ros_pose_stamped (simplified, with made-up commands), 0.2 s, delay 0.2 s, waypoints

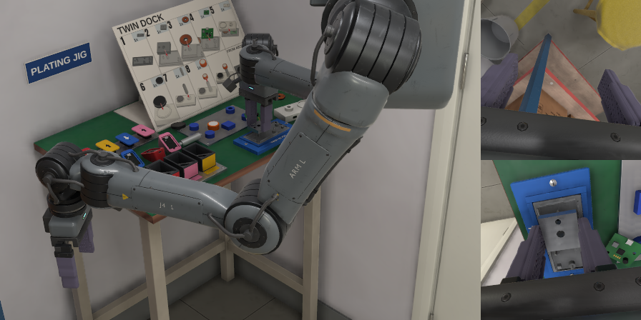R 256 -554 875, 0 1 -100, 77 -64 0, 40. L 540 103 919, 0 0 -100, 0 100 0, 94. Base. Camera 111 1174 1783, 10 -86 -51, -99 -10 -3
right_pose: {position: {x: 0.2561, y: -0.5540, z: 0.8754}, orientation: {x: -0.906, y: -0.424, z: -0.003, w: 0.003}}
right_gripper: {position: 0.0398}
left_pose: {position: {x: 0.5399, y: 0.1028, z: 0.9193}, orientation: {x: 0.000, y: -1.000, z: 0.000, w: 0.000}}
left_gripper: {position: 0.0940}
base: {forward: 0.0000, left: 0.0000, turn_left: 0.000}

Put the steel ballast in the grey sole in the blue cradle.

right_pose: {position: {x: 0.2563, y: -0.5560, z: 0.8674}, orientation: {x: -0.904, y: -0.427, z: -0.002, w: 0.003}}
right_gripper: {position: 0.0298}
left_pose: {position: {x: 0.5400, y: 0.1028, z: 0.9194}, orientation: {x: 0.000, y: -1.000, z: 0.000, w: 0.000}}
base: {forward: 0.0003, left: 0.0000, turn_left: 0.000}
